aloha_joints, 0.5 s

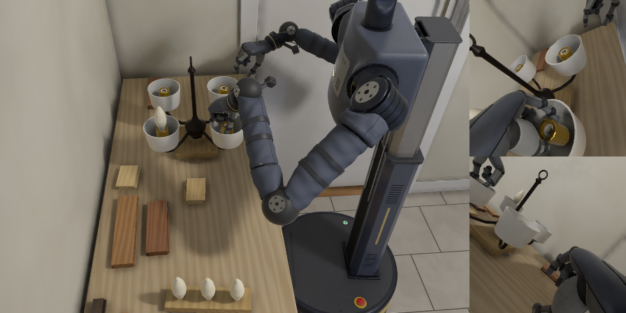R joints -29 24 35 131 79 -55 -40, 393 -324 963, 47 24 -85, 76 38 53, 32, tips 15 14 124, 15 79 126, 6 44 74, -10 40 66, -21 39 60. L joints 47 30 -51 126 48 -87 24, 435 28 1000, 0 0 -100, -67 75 0, 7, tips -3 -31 124, 32 -62 126, 7 -45 70, -10 -42 61, -21 -41 56. Torso joints 737. Base. Camera 390 1093 1894, 2 -72 -69, -100 -2 0
[0.812, 0.517, -0.884, 2.193, 0.845, -1.515, 0.410, 0.07, -0.003, -0.031, 0.124, 0.032, -0.062, 0.126, 0.007, -0.045, 0.070, -0.010, -0.042, 0.061, -0.021, -0.041, 0.056, -0.506, 0.414, 0.615, 2.285, 1.371, -0.961, -0.702, 0.33, 0.015, 0.014, 0.124, 0.015, 0.079, 0.126, 0.006, 0.044, 0.074, -0.010, 0.040, 0.066, -0.021, 0.039, 0.060, 0.737, 0.000, 0.000, 0.000]

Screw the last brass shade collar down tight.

[0.812, 0.517, -0.885, 2.191, 0.845, -1.514, 0.408, 0.25, 0.013, -0.020, 0.124, 0.016, -0.073, 0.125, 0.007, -0.045, 0.070, -0.010, -0.042, 0.061, -0.022, -0.041, 0.056, -0.506, 0.415, 0.615, 2.285, 1.371, -0.962, -0.702, 0.33, 0.015, 0.014, 0.124, 0.015, 0.079, 0.125, 0.006, 0.044, 0.075, -0.010, 0.040, 0.066, -0.021, 0.040, 0.060, 0.737, 0.000, 0.000, 0.000]
